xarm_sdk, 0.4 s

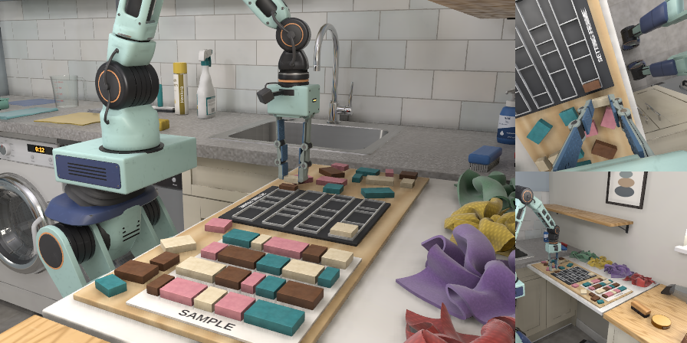R 412 76 49, 1 0 -100, -100 7 -1, 35. Base. Camera 827 -864 325, -45 85 -26, 88 47 0
arm.set_servo_cartesian([411.5, 75.9, 49.2, -179.3, 0.2, -94.0])
arm.set_gripper_position(214)
base.move(0.0, 0.0, 0.0)

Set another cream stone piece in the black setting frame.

arm.set_servo_cartesian([464.2, 49.3, 73.2, -179.7, -0.1, -92.9])
arm.set_gripper_position(179)
base.move(-0.1, 0.0, 0.0)
